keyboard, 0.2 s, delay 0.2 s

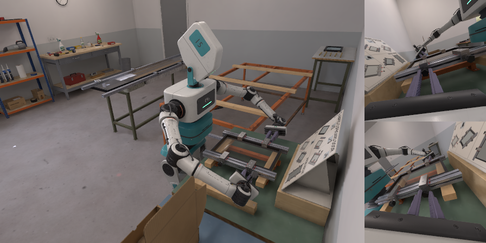R 279 780 887, 33 35 88, 69 54 -48, 23. L 487 785 1187, -58 0 -82, -81 17 57, 23. Base. Camera 880, -3 47 88, 100 5 0

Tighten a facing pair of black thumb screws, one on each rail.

R> i1 j1 z15 L> k1 l1 z15
